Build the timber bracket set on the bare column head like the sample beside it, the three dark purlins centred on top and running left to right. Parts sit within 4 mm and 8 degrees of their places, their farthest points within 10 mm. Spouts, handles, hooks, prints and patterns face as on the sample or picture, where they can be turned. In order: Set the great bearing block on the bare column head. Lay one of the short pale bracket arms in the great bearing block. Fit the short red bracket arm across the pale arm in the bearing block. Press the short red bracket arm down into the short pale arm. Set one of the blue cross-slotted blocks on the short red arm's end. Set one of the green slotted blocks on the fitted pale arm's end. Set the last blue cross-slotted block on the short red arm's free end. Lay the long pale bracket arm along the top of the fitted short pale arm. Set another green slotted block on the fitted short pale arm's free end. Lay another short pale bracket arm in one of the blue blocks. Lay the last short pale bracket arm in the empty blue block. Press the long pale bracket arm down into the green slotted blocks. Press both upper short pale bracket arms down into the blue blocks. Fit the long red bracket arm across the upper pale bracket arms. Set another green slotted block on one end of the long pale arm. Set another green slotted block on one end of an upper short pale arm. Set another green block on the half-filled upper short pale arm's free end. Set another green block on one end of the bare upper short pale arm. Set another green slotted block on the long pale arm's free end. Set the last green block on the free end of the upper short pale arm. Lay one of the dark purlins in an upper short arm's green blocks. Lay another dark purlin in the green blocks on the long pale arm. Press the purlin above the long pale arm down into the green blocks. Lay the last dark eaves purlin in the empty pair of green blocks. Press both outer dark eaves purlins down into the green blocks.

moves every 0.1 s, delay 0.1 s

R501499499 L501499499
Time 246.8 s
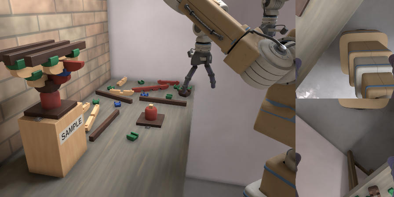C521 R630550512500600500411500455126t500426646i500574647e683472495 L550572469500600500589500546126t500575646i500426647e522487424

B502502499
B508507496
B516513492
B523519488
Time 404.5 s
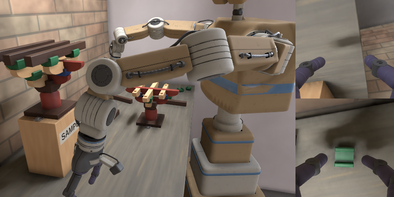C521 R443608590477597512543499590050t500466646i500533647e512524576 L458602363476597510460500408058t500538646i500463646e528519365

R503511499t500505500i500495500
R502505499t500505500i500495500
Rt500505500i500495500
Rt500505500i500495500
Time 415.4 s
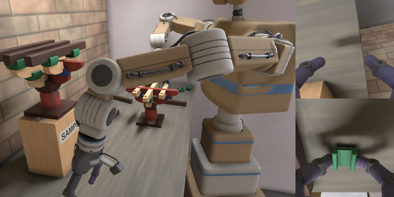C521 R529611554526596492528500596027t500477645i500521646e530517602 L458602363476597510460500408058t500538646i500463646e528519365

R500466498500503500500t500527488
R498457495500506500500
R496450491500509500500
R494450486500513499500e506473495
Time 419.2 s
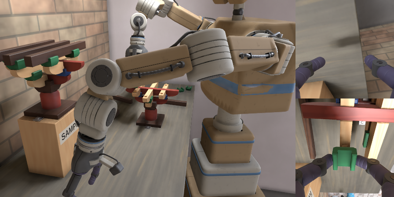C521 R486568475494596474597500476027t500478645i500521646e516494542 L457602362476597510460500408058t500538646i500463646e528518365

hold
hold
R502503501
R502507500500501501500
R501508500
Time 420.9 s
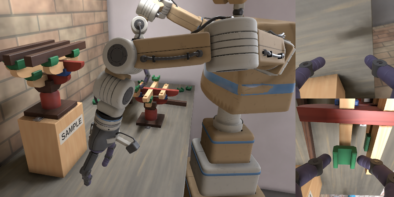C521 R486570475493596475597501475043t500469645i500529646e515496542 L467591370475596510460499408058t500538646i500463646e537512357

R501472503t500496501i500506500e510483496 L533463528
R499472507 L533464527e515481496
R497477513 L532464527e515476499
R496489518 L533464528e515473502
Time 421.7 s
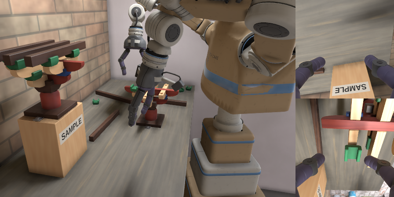C521 R483560484493596474597501475059t500462646i500537646e518489548 L493563391475596510460499408058t500538646i500463646e553495353

L512487509
L506493505
hold
L501498502
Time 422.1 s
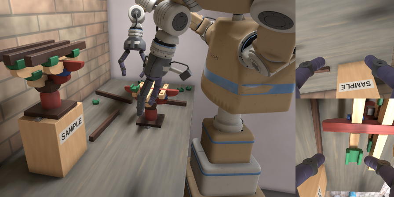C521 R483561484493596475597501476059t500462646i500537646e518489549 L497559394476596510460500408058t500538646i500463646e555491353

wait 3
L501498502
hold
L500498502
hold
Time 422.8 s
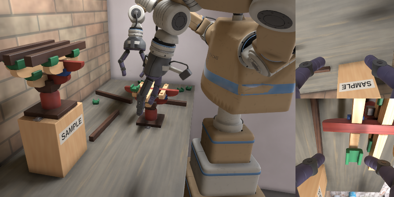C521 R483561484493596475597501475059t500462646i500537646e518489549 L497559395476597510460500408058t500538646i500463646e555491354

L501498501
hold
B500500498
B500500491
B499500482
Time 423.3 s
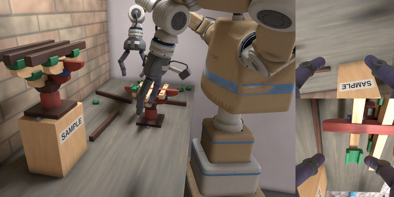C521 R483561484493596475597501475059t500462646i500537646e518489549 L496558395476597511460500408058t500538646i500463646e555491354

B498499473
B497499463
B497499455
B497499446
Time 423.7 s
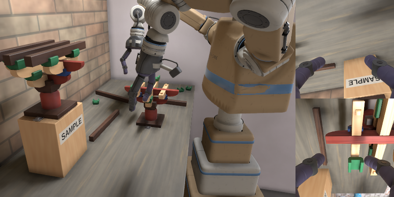C521 R484561493491596475595501468059t500462646i500537646e524489555 L491558402477597512453500412058t500538646i500463646e546491357

B496499440
R501499501 B496499432
B496499428
B495499422
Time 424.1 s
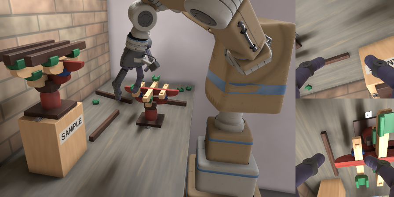C521 R489561511487596477588501452059t500462646i500537646e539489565 L481558421480597516439500421058t500538646i500463646e527491367

B494499420
B495499418
B495499418
B495499417
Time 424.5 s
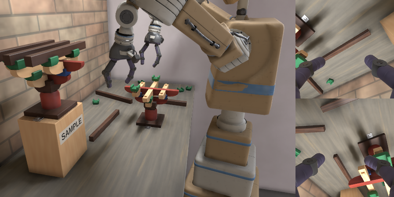C521 R502561534482596481574501433059t500462646i500537646e563489575 L472558449484597520422500438058t500538646i500463646e504491385

B495499417
B495499422
B495499424
B495499429
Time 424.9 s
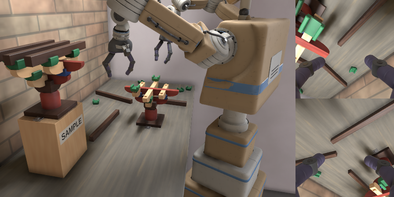C521 R519561554478596486556501417059t500462646i500537646e588489579 L470558479489597524409500458058t500538646i500463646e486491409

B496499435
B496499441
B497499448
B497499457
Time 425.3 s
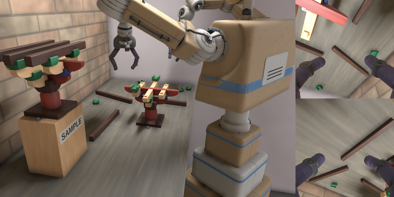C521 R537561567475596491538501408059t500462646i500537646e610489578 L473558503494597525403500477058t500538646i500463646e476491431

B498499465
B498499473
B499500484
hold
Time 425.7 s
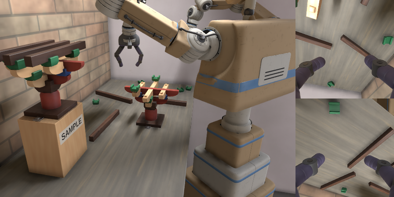C521 R548561573474596493528501404059t500462646i500537646e621489576 L478558515497597526401500488058t500538646i500463646e472491444

hold
hold
hold
hold
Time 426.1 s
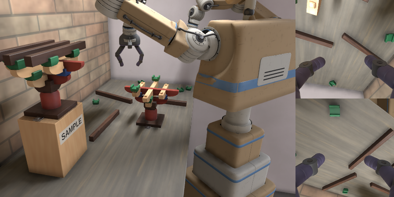C521 R549561573474596494527501404059t500462646i500537646e622489575 L478558517497597526401500489058t500538646i500463646e472491446

R504503503 L497502501
R507509506500502500500 L491507503
R512516511500505498500 L483513506
R515521514501508497500 L475519509
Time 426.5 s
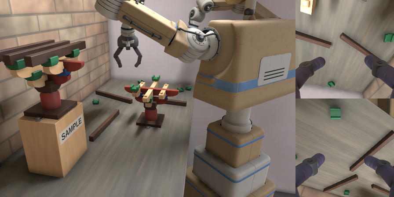C521 R550564575475597494525501403059t500462646i500537646e623490577 L475561518497597526401500489058t500538646i500463646e471492446

R516525515501512495500 L467525511
R515525515501516494500 L463529513
R514525514501518493500 L460532514
R513523513500518493500 L460532514
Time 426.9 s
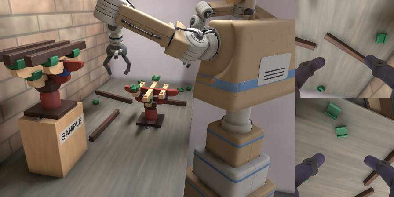C521 R556575582481598499506500400059t500462646i500537646e624495580 L461572523498597525401501489058t500538646i500463646e469498451

R512523512499517493500 L460532514
R511524511499517493500 L461532514e495527526
R510527510499517493500 L462534513
R510530509499517493500 L464535512
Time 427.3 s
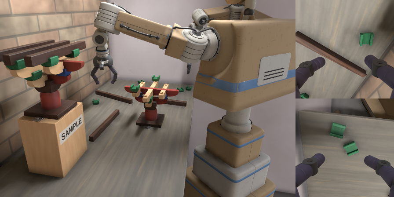C521 R561586587492600501481499402059t500462646i500537646e620501581 L443587529498597525401501489058t500538646i500463646e467506460

R509531508499514495500 L470531511
R507529506499511496500 L478526509
R505524502 L488518505
R503517500500503499500 L496511502
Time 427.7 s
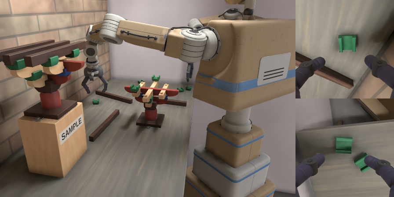C521 R564599590500600500462500407059t500462646i500537646e615510581 L431600533498597525401501489058t500538646i500463646e468516473

R502508499 L501504500
hold
hold
hold
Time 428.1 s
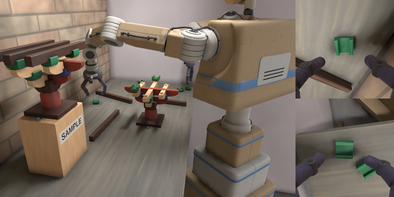C521 R564603590500600500461500408059t500462646i500537646e614514581 L430602534497597526401500489058t500538646i500463646e468518474

R502506500t500505500i500495500 L502506499500499500500t500495500i500505500
R502514500 L502514499
R502519499t500505500 L502517500t500495500i500505500
R501518499t500505500i500495500 L502516500t500495500i500505500
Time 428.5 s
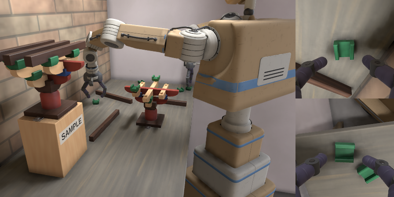C521 R564607590500600500461500408051t500466646i500534646e614516581 L430607534497597526401500488051t500534646i500466646e468520475

R502515499t500505500 L502514499t500495500i500505500
R502510499t500505500i500495500 L502509499t500495500i500505500
Rt500505500i500496500 L503503499t500495500i500505500
Rt500505500i500496500 Lt500495500i500505500
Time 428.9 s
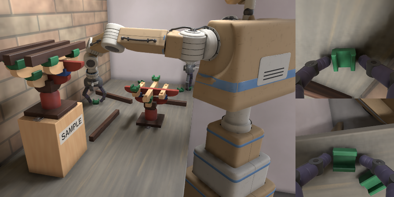C521 R564613590500600500461500408040t500472646i500529646e613520581 L430612534497597526401500488039t500528646i500472646e468524476

Rt500505500i500496500 L502498499t500495500i500505500
Rt500505500i500496500 Lt500495500i500505500
Rt500505500i500496500 Lt500498500i500501500
Rt500505498i500494498 L502497499t500490497i500515495
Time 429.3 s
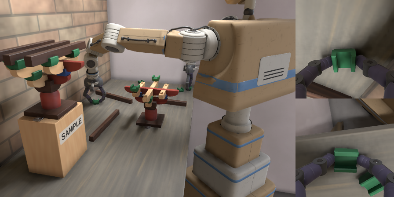C521 R564613590500600500461500408031t500478646i500525646e613520581 L430613534497597526401500488031t500523646i500476647e468525476

R502495500t500515494i500477492 L502493499t500480492i500530487
R502489499t500525488i500463482 L503487498t500472486i500541478
R502483495t500527487i500460479 L508480496i500539479
R502479491500501501500t500528487i500460479e503485500 L513474493500501500500t500472487i500540479
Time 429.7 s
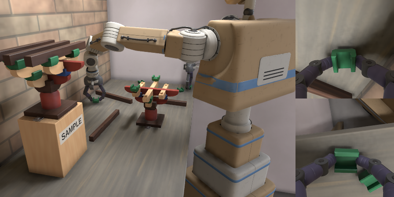C521 R564610590500600500461500408027t500480645i500523646e613519582 L431610534497597526401500488027t500521645i500478646e468523475

R504473484500503500500t500527487 L521466489500502500500t500473487
R505469478500506500500e503478497 L528462486500504500500
R505467474500509500500e502476495 L532460484500505500500
R504468473499511500500e501473492 L534462482499507500500
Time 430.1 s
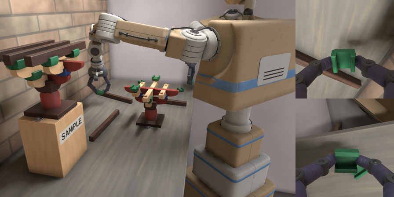C521 R565599583499600501455500411027t500480645i500523646e616511582 L440596529497596527400500492026t500521645i500477646e465515464

R505471474499512499500e501475491 L535465482499508499500
R504470474499513499500e500475489 L536465481499508499500
R504471474499514500500e501477489 L538467480499509499500
R504472475500514500500e501479489 L539469480499509499500
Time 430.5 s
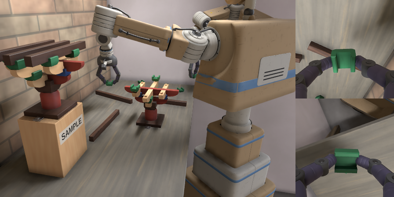C521 R566586572500600500440500420027t500480645i500523646e617500578 L453581522500596526400499503026t500521645i500477646e465508452

R505473475500513500500e501479488 L540471480499509499500e505485482
R504473475499513500500e500479487 L541474479499509499500e506483482
R504472474499513500500e501480486 L544477478499508499500e507485482
R505472474500513499500e501479483 L544481478499507499500e506488483
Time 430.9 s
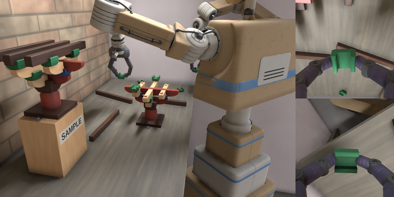C521 R567575561500600500425500433027t500480645i500523646e619490573 L470570513503596526401499515026t500521645i500477646e467502442

R505470472500511499500e501479483 L545486477499506499500e506492484
R504469471499510500500e501482484 L545491477499505499500
R504473474499507500500e502485486 L537498481
R504478480499504500500e502486486 L526504488
